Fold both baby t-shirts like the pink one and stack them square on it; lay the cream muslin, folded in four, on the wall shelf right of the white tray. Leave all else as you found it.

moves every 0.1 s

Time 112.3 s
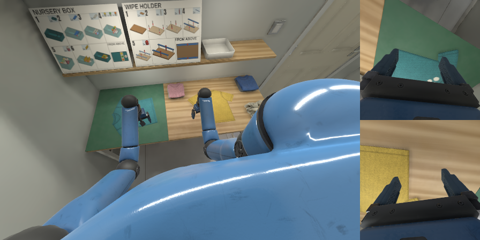C560 R535693371500600500409500460094e541649292 L437677344500600500409500459094e442641267

R500500500500500500497 L500500500500500500497
R494499495500499500500 L498500500501500500500
R486499489501496501492 L495501499502500501492
R476499481502494502500 L491502498503500501500
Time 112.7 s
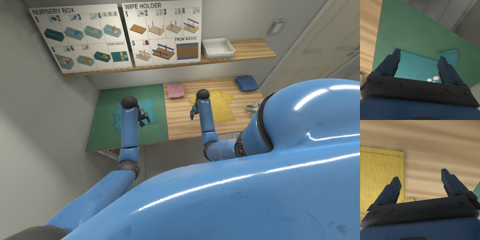C560 R531693367499600501410500456087e541649290 L435678343499600502409500459086e441642266

R468499474503492503488 L488503497504500502495
R464498470503491503500 L487504497505500502500
R463498470503491503495 L487504498505500502495
R463499471503491504500 L487504498504500502500
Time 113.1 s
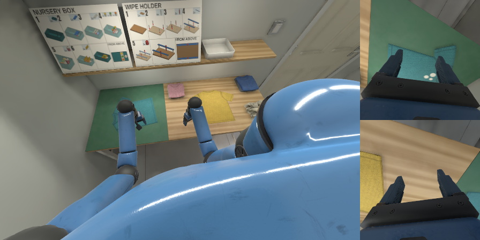C560 R515692355494600506417499444076e540652278 L430680343496600509409500459076e441644262

R463499471502491504495 L487503498504500502495
R464499471502491503500 L487504498505500503500
R463499471503491503495 L487504498505500503495
R463498470503491504500 L487504498505500502500
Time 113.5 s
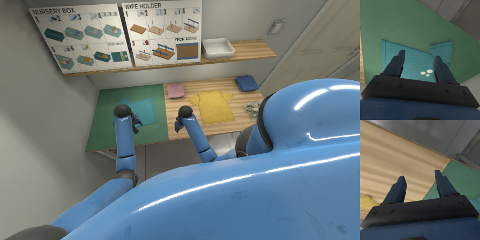C560 R498692342489599509426498433066e542652269 L424681342493598516409500460066e440646257

R463498471502491504494 L487504498505500502495
R463499471502491504500 L487504498505500502500
R463499471502491504495 L487504498504500502495
R463499471502491503500 L487504498504500502500
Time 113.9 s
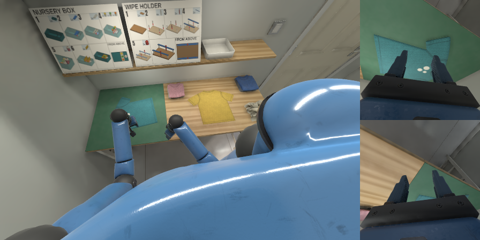C560 R482691329483598511436497423055e545652266 L418683341490597523409500460056e439647253

R463498471503491503495 L487504498505500502494
R463498471503491504500 L487504498505500502500
R462498471503490504495 L487504498505500502495
R462499471502490504500 L487504498505500502500
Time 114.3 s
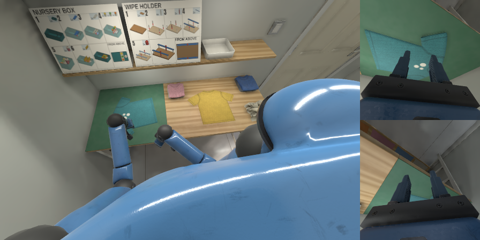C560 R465691316476596512448498415045e545652266 L412685340487595530409500460045e439649248

R462499471502491504495 L487503498505500503495
R463499472502491503500 L487504498505500503500
R463498472503491503500 L487504498504500502500
R468498475502492503500 L489503498504500501500
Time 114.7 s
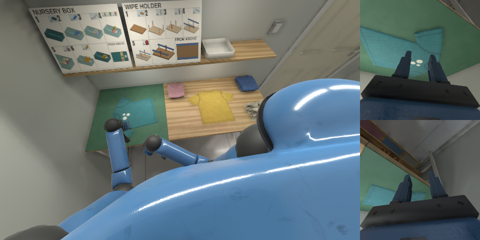C560 R449690303470595513460500408040e541652269 L406687339484592536408500460040e439650244

R476499482501494502500 L492503498503499501500
R487499490501497502500 L496501499502500501500
R495499496500499501497 L499500500501500501497
hold
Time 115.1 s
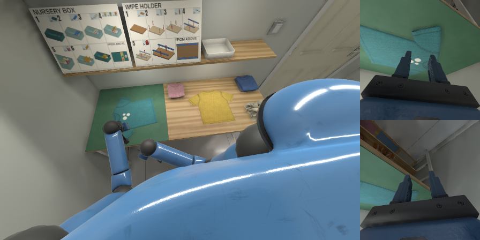C560 R444690299468594512464500407038e538652270 L405688339483591539409500459040e439650242

L500500500500500500497
L500500500500500500497
hold
hold
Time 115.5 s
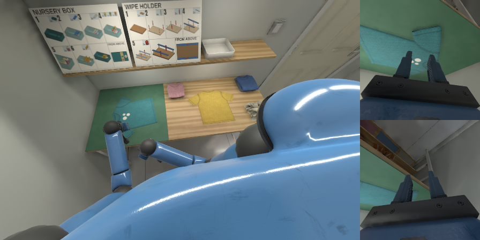C560 R444690299468594512464500407037e538652269 L405688339483591539409500459037e439650242

hold
B501495498
B503486494
B506475490
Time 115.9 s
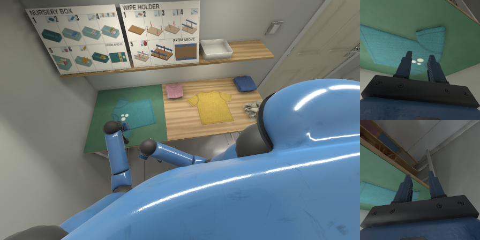C560 R445690300469594513464500407037e538652270 L406688340483590539409501459037e440650242

B508467487
B509459484
B510452481
B512446479
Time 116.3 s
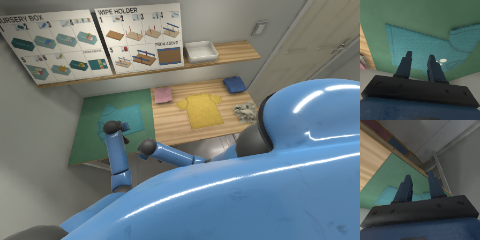C560 R444690299469594512464500407037e535652268 L405688339483591539409500459037e437650239

B513442477
B513438475
B513436474
B514435474
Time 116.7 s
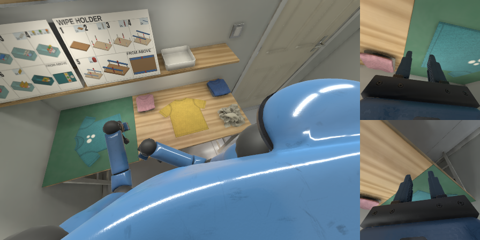C560 R444690299469594512464500407037e534652267 L405688339483591539409500459037e436650239

L501499500 B514435474
B513437474
B512440476
B512445478
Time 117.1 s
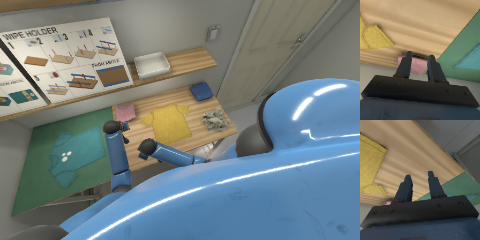C560 R444690299468594512464500407037e534652267 L404688339483591539409500459037e436650239

B511451480
B509458483
B508466486
B506474489
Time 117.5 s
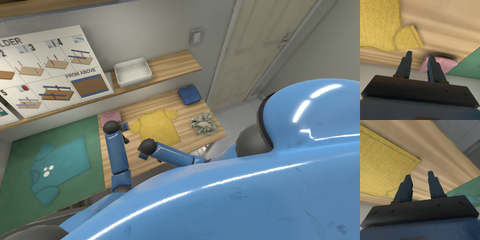C560 R444690299468594512464499407037e535652268 L404688339482591539409500459037e437650240

B504482493
B502492497
hold
hold
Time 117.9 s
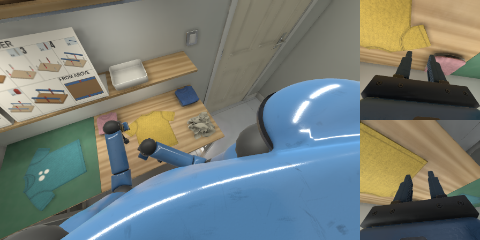C560 R444690299468594512464500407037e537652269 L404687339482591539409500459037e438650241

hold
hold
hold
R500504502500503501500 L500504503 B500500500
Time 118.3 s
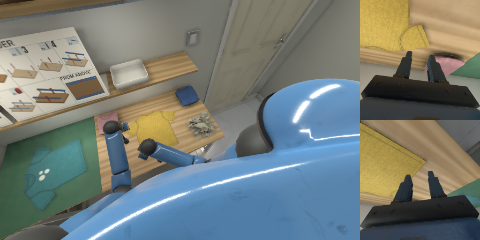C560 R444690299468594512463500407037e537652269 L405688339483591539409500459037e439650242

R498509502501507501500 L497510505
R495513502502511502500 L494515508
R493515503502514502497 L493518509
R494517504501515502500 L493519510499500500500
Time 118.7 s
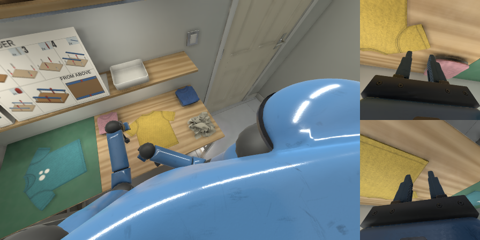C560 R442697301469593520447501415037e538652270 L402695343483591539409500459037e438650245

R495517504501515503500 L494519511
R495517504502514503500 L494519511
R495517504502514502494 L494520510
R494517503502515502500 L494519510499500500500
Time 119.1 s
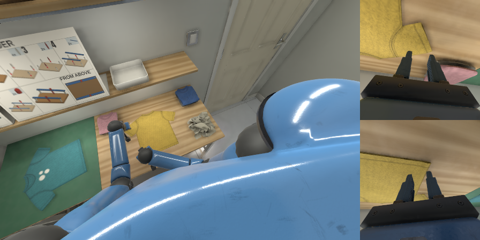C560 R439705302471591529429501429030e535652269 L399704348483591538409500459037e436648249

R493516503502514503500 L494518510
R495513503501511502500 L495514508
R498509502501508501500 L497510505
R499504501 L499504503
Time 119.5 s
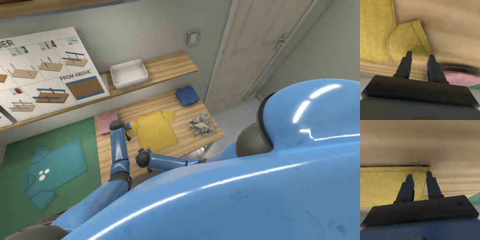C560 R438710304474590536419500441030e532652270 L398710351483591537409499459037e434646254

hold
hold
L500500499
hold
hold
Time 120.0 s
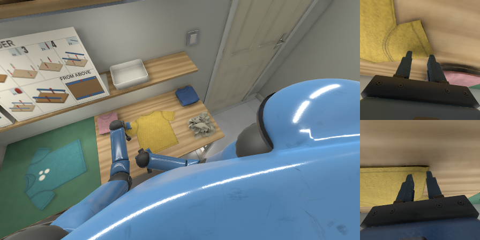C560 R438710304474590536419500441030e532651270 L397710351483591537409499459037e434646254

L500500500
R501501500 L500501500
R501502500 L500501500
R500503500 L500501500
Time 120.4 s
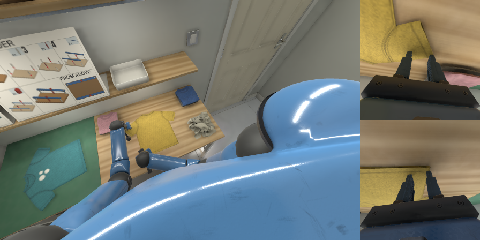C560 R438711304474590536419500441030e532652270 L397710351483591537409499459037e434646255

hold
R500501499 L500501500
R500501499 L500501500
R500502500
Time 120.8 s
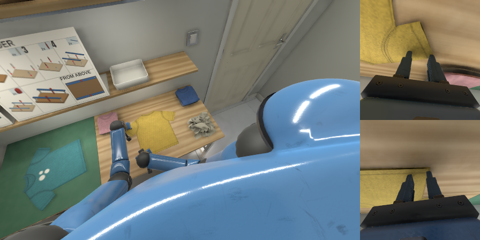C560 R438711304474590536419500441030e532652270 L397711351483591537409499459037e434646255

L500501500
R500501500
R500501500
R500501500
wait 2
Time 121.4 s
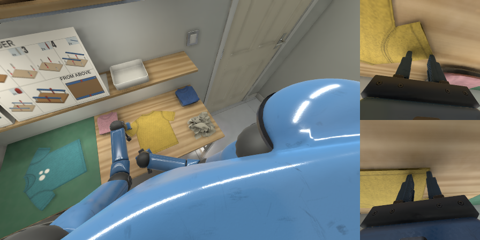C560 R438712304474590536419500441030e531651270 L397711351483591537409499459037e434646255

R501501500500500500493 L501501500500500499493
R502501501 L502501501
R502502502499500500490 L503501501500500500490
R502502502 L503501501
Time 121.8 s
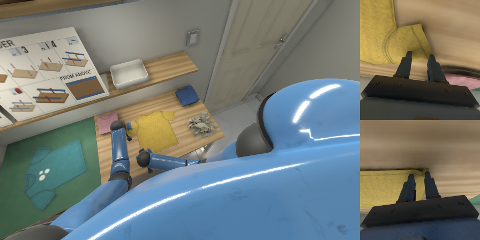C560 R438712304474590535419500441021e532652270 L398712351483591537409500459032e434646255

R503502501500500500490 L503502501
R503502501500500500495 L503503502500500500490
R502502502500500500497 L503503502500500500490
R502502502 L503503501500500500497
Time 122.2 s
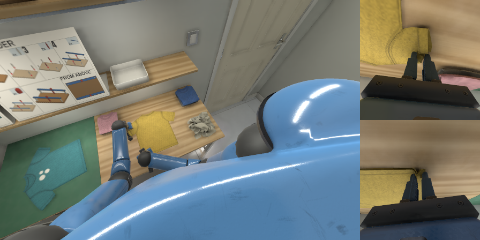C560 R439712305474590536419500441014e532652270 L399712352483591537409500459015e434646256

R503502502500501500495 L503503501500500500491
R503502502 L503503501
R502502502499500500497 L503503501499500499497
R502502502 L504503501
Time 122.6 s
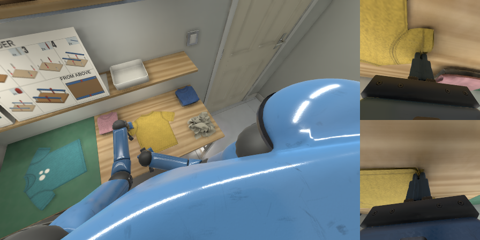C560 R440712305474590535419499441003e533652270 L400712353483591537409500459003e434646256

R502502502 L503503501
L502503500500500500500
R501503501 L501503500
hold
hold
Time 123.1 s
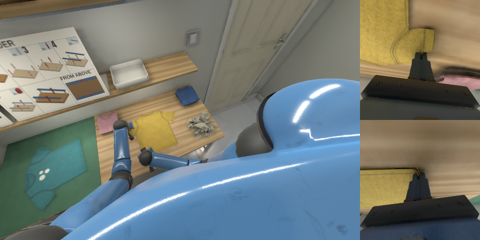C560 R440712306474590535419499441003e534652270 L401712353483591537409499459003e435646256

R501502501
L501502500
hold
R501503500 L500503500
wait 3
R501502501500500499500
hold
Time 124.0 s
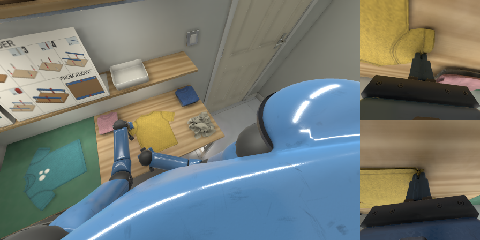C560 R440712306474590535419500441003e534652270 L401712353483591537409499459003e435646256

R500503500
hold
hold
hold
hold
hold
hold
hold
hold
hold
hold
L500504500
hold
L500503500
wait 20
L500504500
hold
L500503500
hold
hold
hold
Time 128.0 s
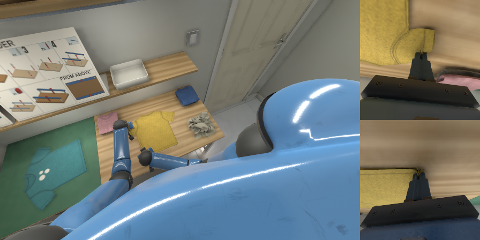C560 R440712306474590536419500441003e533652270 L401712353483591537409499459003e434646256

R501501501499500502500 L503498501
R502499501498500503500 L507492503
R503497501497500505500 L511485505
R503495502497500506500 L514481506
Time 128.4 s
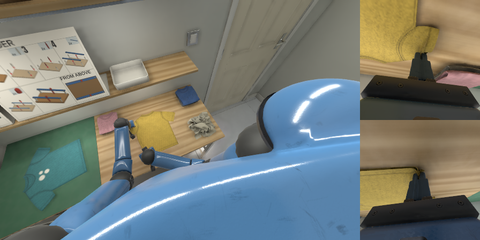C560 R441711306469589533419493441003e537652269 L405707354483591537409500459003e436646255

R503494501497500507500 L516481507500500499500
R504494501497500507500 L517482508
R504494502497500506500 L517483508
R505495503497500506500 L519484508
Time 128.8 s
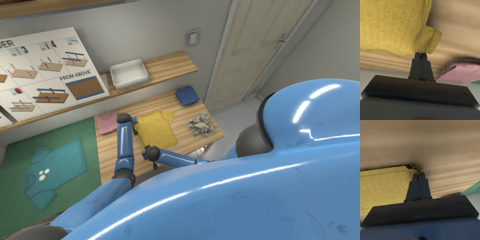C560 R443708307460587529420483442003e542652268 L412700358484591537409500459003e437646257

R506496503497500506500 L520486509
R506496502498500506500 L521489509
R506498502498500507500 L522493510
R506499502497500507500 L521497510
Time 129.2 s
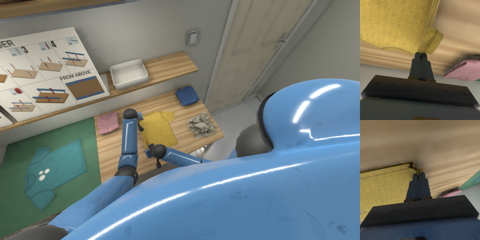C560 R445707308452584525423473443003e548652266 L422695362484591537409500459003e440645260

R506500503497500507500 L521503509
R505500503497500507500 L522509509
R506501502497500507500 L521512510
R506501502497500507500 L520513509
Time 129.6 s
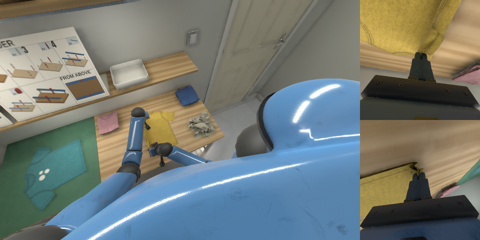C560 R448707309443579521426462444003e553652263 L431700366484592537409500459003e443643264

R506502503497500507500 L520514508
R505502503497500507500 L518514508
R505503502497500507500 L517516507
R505504502497500506500 L515518506
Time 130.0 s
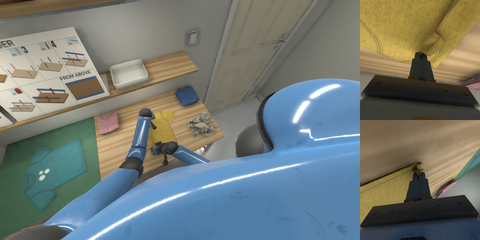C560 R450708310435574518431452447003e556651260 L439707369484592537409500459003e446641268

R504503502498500505500 L511515505
R503503501499500503500 L508510503
R502502500 L504505502
hold
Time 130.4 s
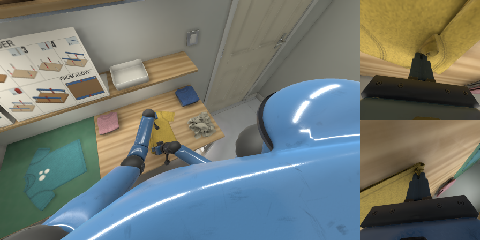C560 R452710311432572517433448447003e557651259 L442711371484592537409500459003e447639271

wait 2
L500500500
hold
R500500500500500500507 L501500500500500500510
R502500501 L503500501
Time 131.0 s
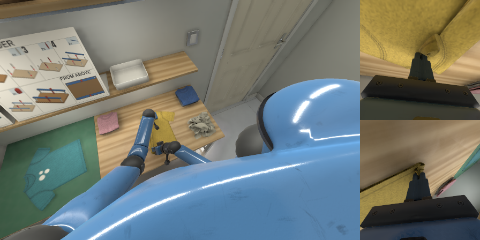C560 R452709311432572517433448447003e557651259 L442710371484592537409500459004e447639271

R504500501500500500520 L505500503500500500528
R506500502 L508498504
R507500503500500500512 L509496504500500500510
R509499502 L509493503
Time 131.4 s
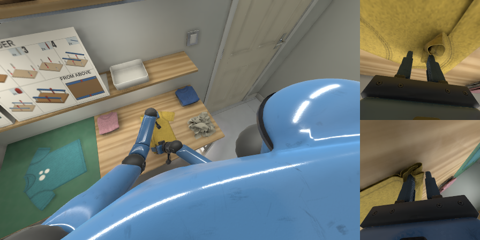C560 R454709312432571517433448447027e558650258 L446709372484592537409500459034e448638273

R511496502499500500503 L508490501
R510492502 L506488499
R509490501 L504488498500500500503
R508490501 L502488497
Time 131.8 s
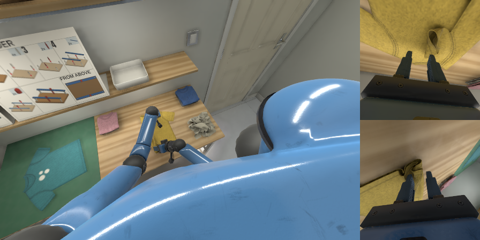C560 R459705312432571516433448448030e560650254 L448704372484592537409500459037e449639272

R508490501 L502488496
R508490502 L502489496
R508491502 L501490496
R508491502 L501489496
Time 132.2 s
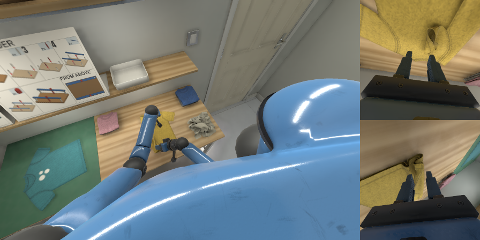C560 R462701313432571516433448448030e562649252 L449699370484592537409500459037e449640269

R508490502 L501488495
R508490502 L501489494
R507490502 L501489494
R505492502 L501491496
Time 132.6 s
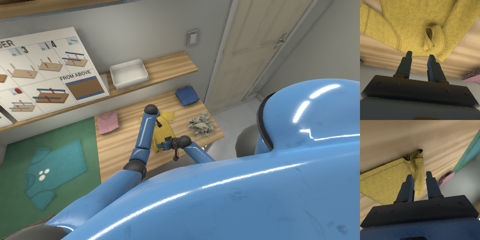C560 R466697314432571516433448448030e562648249 L449694368484591537409500459037e449641267

R504495501 L500494497
R502497500 L500497498
hold
hold
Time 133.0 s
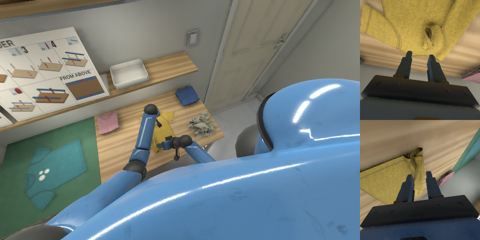C560 R466696314432571516433448448030e563648248 L449693367484592537409500459037e449642266

L494500499500500500493
R500500500 L488501497500500500479
L484503495
L481504495500500500465
